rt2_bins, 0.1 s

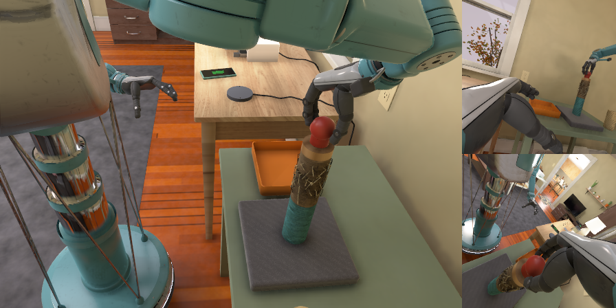R 438 -428 345, -1 -1 -100, 2 100 -1, 47, tips 16 16 125, 21 78 126, 4 78 126. L 273 66 156, 5 -93 -36, -93 9 -36, 96, tips 15 12 123, 21 -106 124, 4 -106 125. Base. Camera 57 -758 674, 39 66 -64, 88 -48 4

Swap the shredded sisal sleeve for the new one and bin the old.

0 128 128 128 128 128 90 130 128 128 128 128 128 128 128 128 128 128 128 128 128 128 128 0 128 128 128 128 128 128 128 128 128 128 128 128
